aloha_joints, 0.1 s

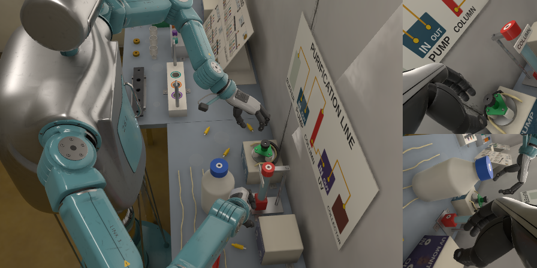R joints 64 65 -89 116 66 -29 -39, 430 -202 179, 47 -4 -88, 8 100 0, 36, tips 15 21 125, 21 72 126, 4 71 125. L joints 73 41 -97 116 17 -57 73, 481 94 204, 25 -5 -97, -88 40 -25, 40, tips 16 -19 124, 22 -74 126, 4 -75 125. Torso joints 475. Base. Camera 252 -710 1146, 6 64 -77, 100 -8 1
[1.270, 0.718, -1.698, 2.020, 0.296, -1.002, 1.281, 0.42, 0.016, -0.019, 0.124, 0.022, -0.074, 0.126, 0.004, -0.075, 0.125, 1.124, 1.129, -1.556, 2.033, 1.157, -0.506, -0.673, 0.37, 0.015, 0.021, 0.125, 0.021, 0.072, 0.126, 0.004, 0.071, 0.125, 0.475, 0.000, 0.000, 0.000]

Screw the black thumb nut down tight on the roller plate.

[1.193, 0.834, -1.684, 2.179, 0.048, -1.040, 1.360, 0.42, 0.016, -0.019, 0.124, 0.022, -0.074, 0.125, 0.004, -0.075, 0.125, 1.124, 1.129, -1.556, 2.032, 1.157, -0.506, -0.674, 0.37, 0.015, 0.021, 0.125, 0.021, 0.072, 0.126, 0.004, 0.072, 0.125, 0.475, 0.000, 0.000, 0.000]
